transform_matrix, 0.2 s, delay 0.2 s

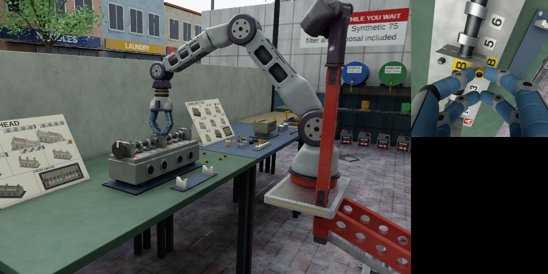R 897 117 198, -3 7 -100, -94 -33 0, 9, tips 18 -12 146, 18 13 147, -18 7 144, -18 -7 144. Base. Camera 56 1088 441, 53 -83 -20, -84 -54 2
matrix: 0.330 -0.944 -0.028 0.897 -0.941 -0.331 0.068 0.117 -0.073 0.004 -0.997 0.198; gripper: 0.009; thumb: 0.018 -0.012 0.146; index: 0.018 0.013 0.147; middle: -0.018 0.007 0.144; ring: -0.018 -0.007 0.144
base: 0.000 0.000 0.000

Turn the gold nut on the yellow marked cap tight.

matrix: 0.748 -0.661 -0.058 0.890 -0.660 -0.750 0.045 0.112 -0.073 0.005 -0.997 0.198; thumb: 0.019 -0.013 0.146; index: 0.018 0.014 0.147; middle: -0.018 0.008 0.144; ring: -0.018 -0.008 0.144
